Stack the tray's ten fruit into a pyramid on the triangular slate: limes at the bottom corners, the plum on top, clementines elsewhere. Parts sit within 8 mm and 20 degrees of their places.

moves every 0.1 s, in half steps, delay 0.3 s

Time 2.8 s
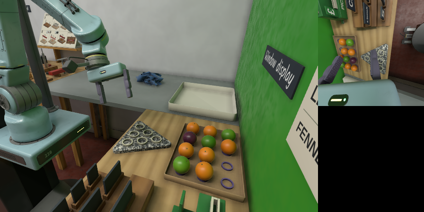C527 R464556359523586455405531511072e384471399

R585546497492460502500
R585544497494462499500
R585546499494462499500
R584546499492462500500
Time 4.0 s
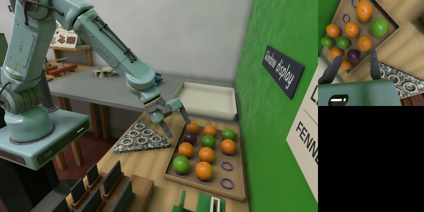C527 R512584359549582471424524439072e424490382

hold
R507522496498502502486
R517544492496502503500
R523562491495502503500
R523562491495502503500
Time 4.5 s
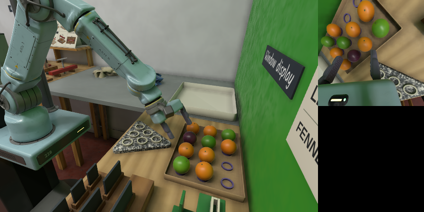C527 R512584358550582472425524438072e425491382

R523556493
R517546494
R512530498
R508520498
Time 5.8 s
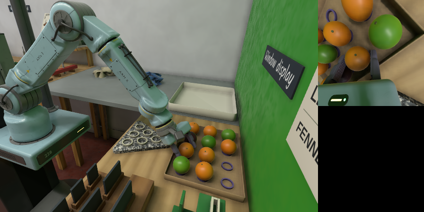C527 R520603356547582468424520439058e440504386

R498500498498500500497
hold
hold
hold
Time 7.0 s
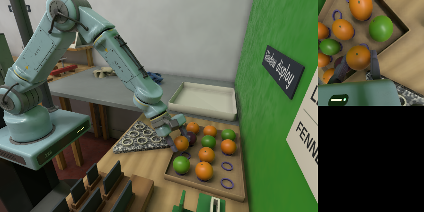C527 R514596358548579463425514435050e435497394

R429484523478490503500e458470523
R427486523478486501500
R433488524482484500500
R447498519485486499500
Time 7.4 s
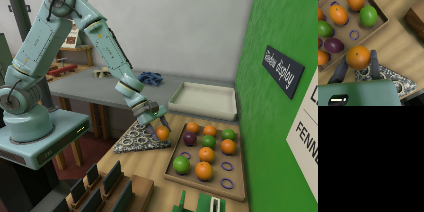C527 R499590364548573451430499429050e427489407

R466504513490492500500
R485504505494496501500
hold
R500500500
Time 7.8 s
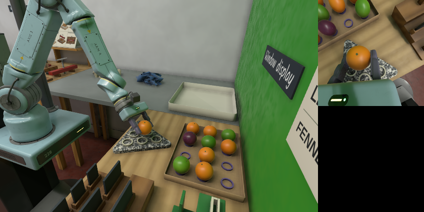C527 R485588369554566447438489423050e419483408

hold
hold
R500504500
R500518502
R501534504
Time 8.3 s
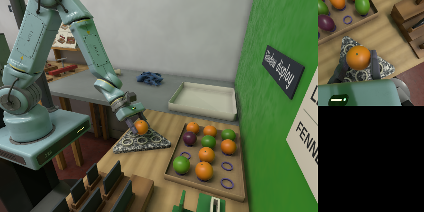C527 R483588370555565447439487422050e418483409

R501538504
R500534502
R500522500
R500512500
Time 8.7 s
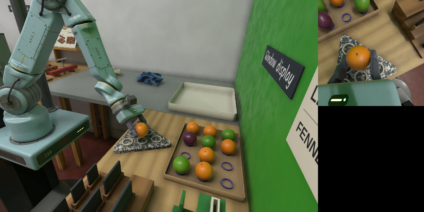C527 R483592370555565447439487422050e422485408

R500504500
R500502500500500500508
hold
hold
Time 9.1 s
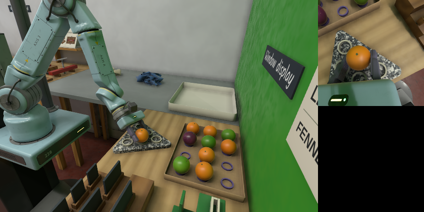C527 R483597371555565447439487422050e426489408

hold
hold
hold
R498496498
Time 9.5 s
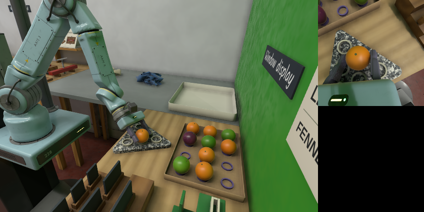C527 R483598371555565447439487422058e427489408

R494490499
R491474506
R496460511
R517454511502496502500
R544456507505490503506
R573468499507486503500
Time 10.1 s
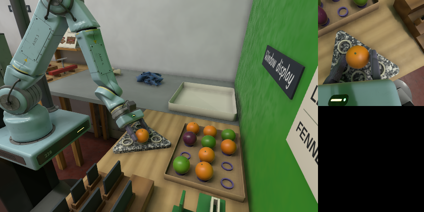C527 R482595371555565447439487422058e424487408

R589486494509482502500
R598496488509482504500
R598496488509482504500
R598498488509480504500
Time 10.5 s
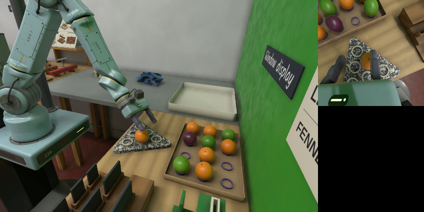C527 R490586372557567452444488418064e419484408

R595500486509480504500
R596502488509482502500
R598504490509482502500
R588504490509484502500e552552495
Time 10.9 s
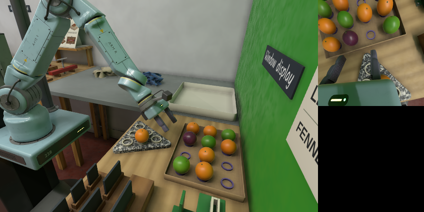C527 R511585370560572465456492410064e428489406

R578506490509484502500
R557508490507488503500
R538510494504492501500
R518508498
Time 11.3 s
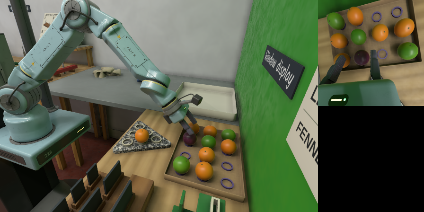C527 R531586367562575477469497405064e439500407

hold
hold
hold
hold
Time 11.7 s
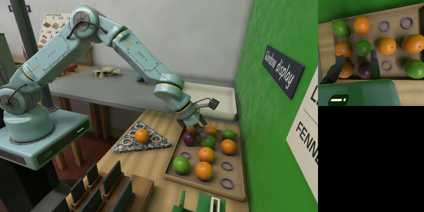C527 R540588366562577484475500403064e445507404

R504502499496496503494
R506504499495490505500
R510510500491484506500
R510510498489480506500
R512512500488476509500
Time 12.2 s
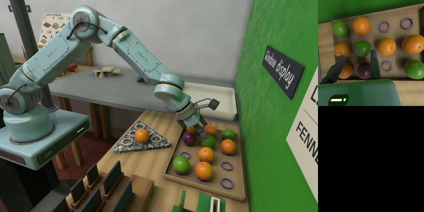C527 R541588365562577484476499403061e445507404

R512514498488474509500
R514516497488474509500
R514516499488474509500
R512520500489480506500
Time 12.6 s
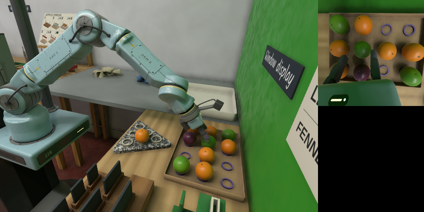C527 R543590365560579487491490401058e448510402

R512524498493488504500
R511528496
R511530496
R509522496
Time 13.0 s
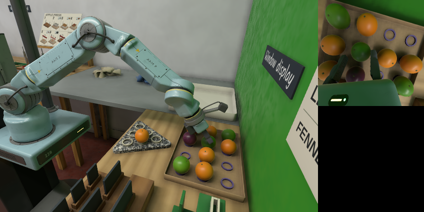C527 R546594365557582490509482402058e450514400

R506516499
R500506502
R499502504
hold
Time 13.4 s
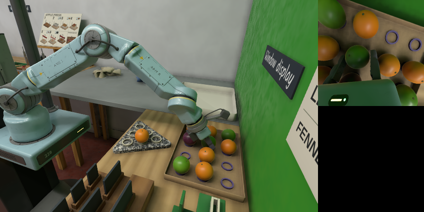C527 R548600364557582490512480403058e453519398

hold
R500500500500500500492
hold
hold
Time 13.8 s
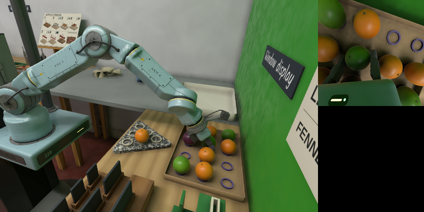C527 R548601365557582490512480403058e454520399

hold
hold
hold
R500482500
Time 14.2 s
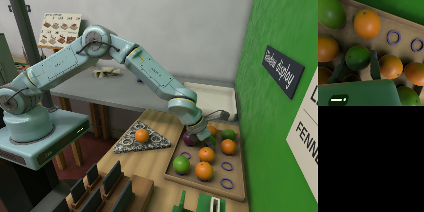C527 R548601365557582490512480403051e454520399

R498462500502496500500
R493442504510490500500
R480430504518482500500
R455434509522478499500
R430448517525476501500
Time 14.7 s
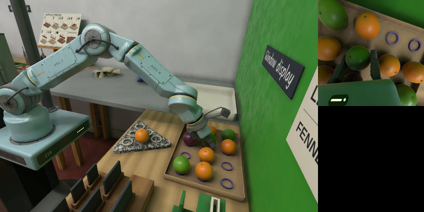C527 R548597365557582491513481403051e453518399

R413470522527472501500
R405492524526472499500
R401510525527474501500
R403518524525474501500e450478437
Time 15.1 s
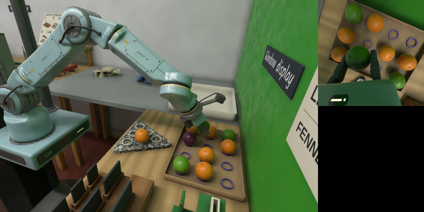C527 R539584367556582512527496404051e443506389

R411528523525474501500
R420532519522478499500
R444532516516484501500
R465526509513488501500
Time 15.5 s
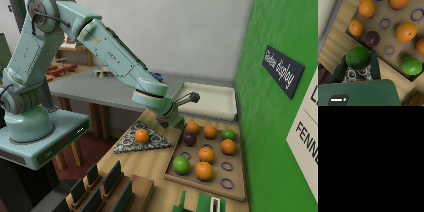C527 R518585372552577538545513412051e430497376

R483516506
hold
R498500500
hold
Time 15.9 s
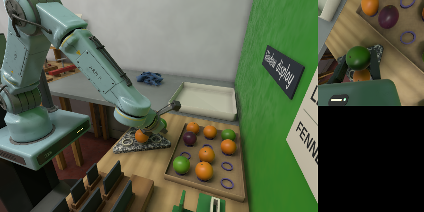C527 R506591376546571553556523421051e427498367

hold
hold
R498516498
R497532496
R495536497
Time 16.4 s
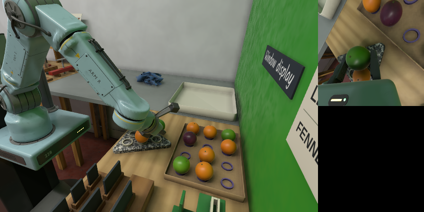C527 R505592376545571554557524421051e426499366

R495532497
R496522499
R498512500
hold
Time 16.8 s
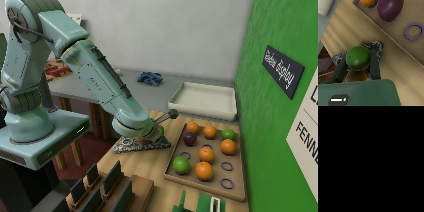C527 R504598375545571554557524421051e428501364

R500500500500500500507
hold
hold
hold
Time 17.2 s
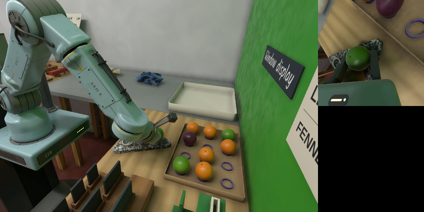C527 R504600375545571554557524421051e429503363

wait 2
R501498496
R502492491
R499478486
R499462486
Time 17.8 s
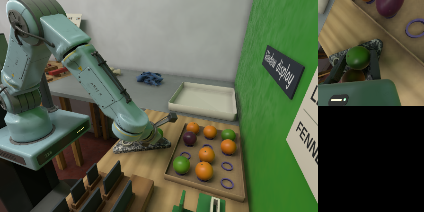C527 R504600375545571554557524421058e429503363

R512452491493504497500
R533450503487508495500
R555462521482510493500
R572476534478514492500
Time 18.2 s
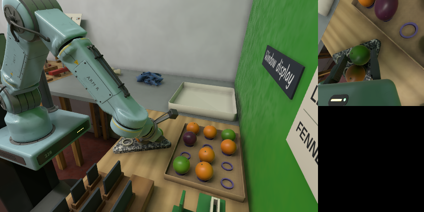C527 R504594372545571554557524421058e427501364

R580486543476516493500
R579490545476516491500
R574496542478514490500
R564500534480514494500
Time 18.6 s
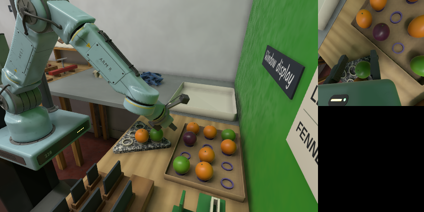C527 R517587377553575539550509414058e428497373

R548506525485510495500
R532508518489506496500
R515506505493504497500
hold
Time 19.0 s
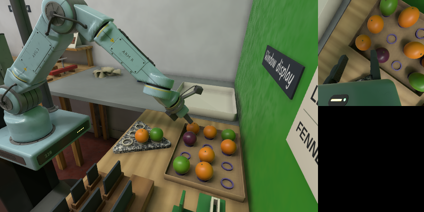C527 R532586385560577521541493409058e436499387

hold
hold
hold
R500504500502506500500
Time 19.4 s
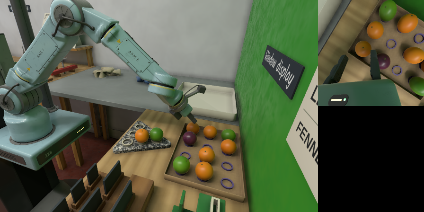C527 R535587387562577517539489409058e438500391

R498506498506514499500
R498508498508520498500
R497508496510524498500
R498512498510530498500
R495512497512532498500
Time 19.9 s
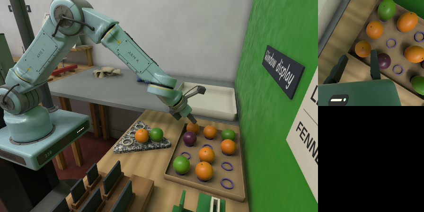C527 R535587387563576515535490407058e438500391

R495512497512532498500
R493514497512532498500
R494512501512532498500e494518422
R495508497511534496500e496516444
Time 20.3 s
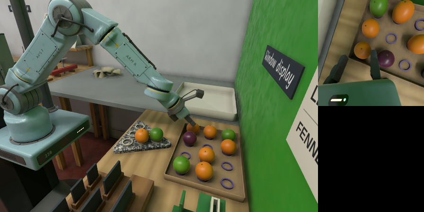C527 R534590386567574508514497401058e437500389

R496510501511534496500
R496512501511534496500
R496514501512534498500
R498514500512532498500
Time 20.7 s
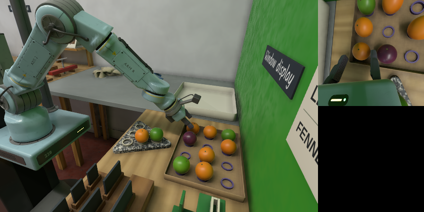C527 R533592386569572497490506401058e436503376

R500516502510526498500
R502520502506518499500
R509526502504508499500
R513532501
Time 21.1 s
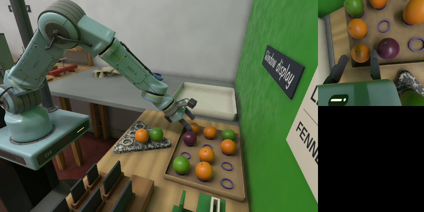C527 R532595386569571486466515407058e438506375

R510528500500500500500
R507518503
R504508501
R502502502
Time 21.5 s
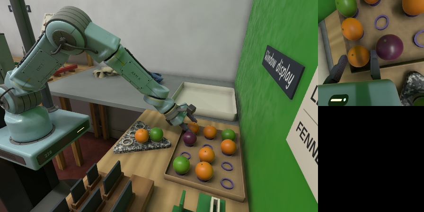C527 R534601386568571483458519411058e442510375

R501498504
R500498502
hold
R500500500500500500493
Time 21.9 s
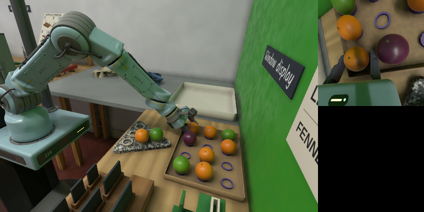C527 R535603387568571483458518411058e444512375

R500500500
hold
hold
hold
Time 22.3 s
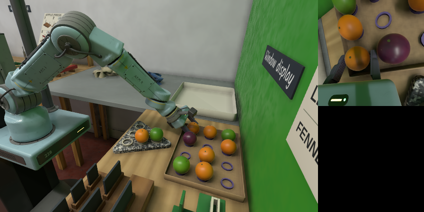C527 R535603387568571483458518411058e444512375

hold
hold
hold
hold
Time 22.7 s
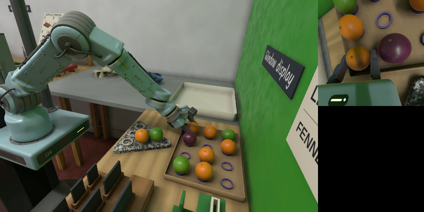C527 R535603387568571483458519411052e444512375

R500500498500502500497
hold
R500502498500500500497
R500502498
R500502498498500500500
hold
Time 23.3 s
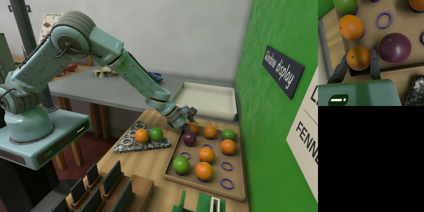C527 R535603387568571483458519411051e444512375

hold
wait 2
R500484498
R496468499500504500500e485478505
R480454500500514500500e477464515
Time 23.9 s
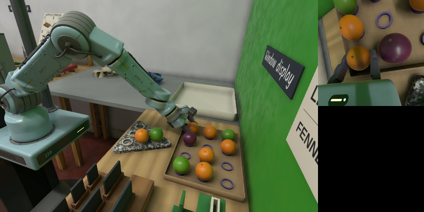C527 R535603387569571482458519411050e444512375

R459456498498524502500e470456525
R439458500496530503500
R424466499496534503500
R418472499498536502500
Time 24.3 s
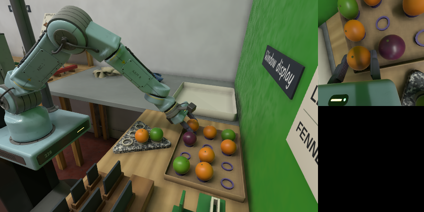C527 R533597387568571479454518413050e441508377

R414478497498538502500
R414484499496536503500
R415488501496536503500
R415492501498536502500e476476521
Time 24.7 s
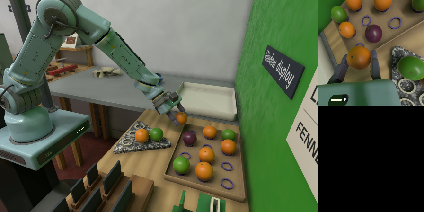C527 R518589386559571463434516426050e433497384

R414498499498536502500
R422506500496534503500
R433514504496530503500
R453522501498524502500
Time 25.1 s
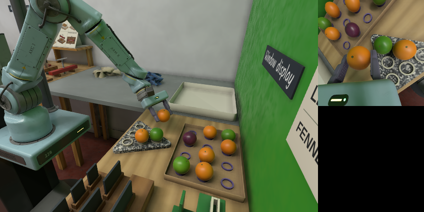C527 R500586387546571447417514446050e426490390

R476522501498516500500
R490514502
R496504503500502500500
R500500500
